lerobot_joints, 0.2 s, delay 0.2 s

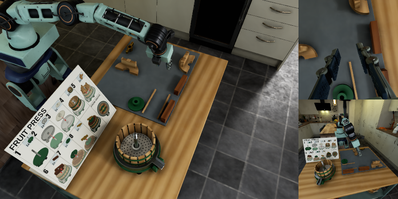R joints -5 70 -24 27 46 88 84, 728 111 1065, -1 41 -91, 100 -1 -1, 40. Torso joints 449. Base. Camera 945 -612 1867, -21 53 -82, 93 36 0
{"j1.pos": -5.1, "j2.pos": 70.0, "j3.pos": -23.7, "j4.pos": 26.8, "j5.pos": 46.3, "j6.pos": 88.3, "j7.pos": 84.0, "grip.pos": 29, "t1.pos": 449.4, "forward.pos": 0.0, "left.pos": 0.0, "turn_left.pos": 0.0}

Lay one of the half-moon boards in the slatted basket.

{"j1.pos": -5.1, "j2.pos": 70.0, "j3.pos": -23.8, "j4.pos": 26.9, "j5.pos": 46.3, "j6.pos": 88.3, "j7.pos": 84.0, "grip.pos": 29, "t1.pos": 449.4, "forward.pos": 14.2, "left.pos": 68.2, "turn_left.pos": -1.1}
